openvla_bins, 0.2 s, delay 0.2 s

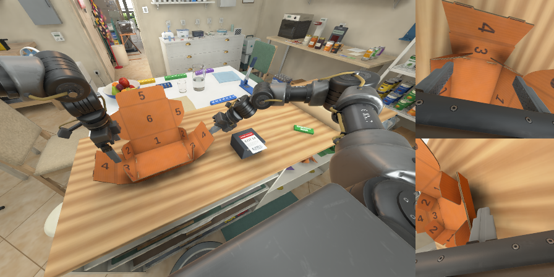R 15 -31 685, -67 47 58, 72 19 67, 0. L -347 37 529, -2 67 74, -42 -68 61, 105. Base. Head -24 46. Camera 547, 0 -69 -72

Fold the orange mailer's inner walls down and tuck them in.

128 128 128 128 128 128 0 128 136 135 128 130 128 206 128 128 128 128 128
